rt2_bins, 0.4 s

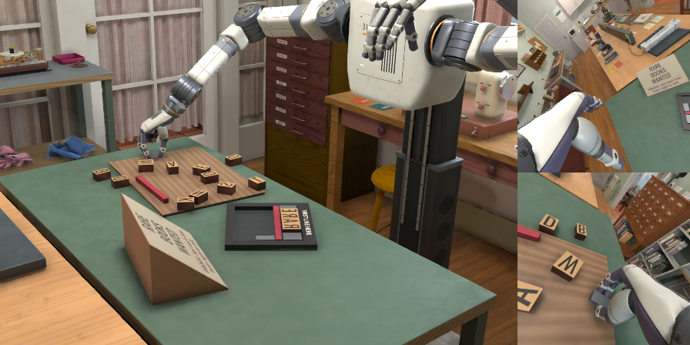R 489 -567 25, 0 -1 -100, 85 -52 0, 18, tips 15 29 124, 24 62 126, 7 62 126, -10 40 66, -22 39 59. L 478 346 500, 0 0 -100, -100 0 0, 96, tips 15 12 123, 21 -106 124, 4 -106 125, -13 -107 122, -28 -104 102. Base. Camera 1408 1172 744, -56 -74 -37, -80 60 1

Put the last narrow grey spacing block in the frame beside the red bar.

0 128 128 147 128 128 128 250 128 132 127 128 126 128 127 126 127 128 128 125 129 128 125 128 128 128 128 128 128 0 128 128 128 128 128 128 128 128 128 128 128 128 128 128 128 128 128 128
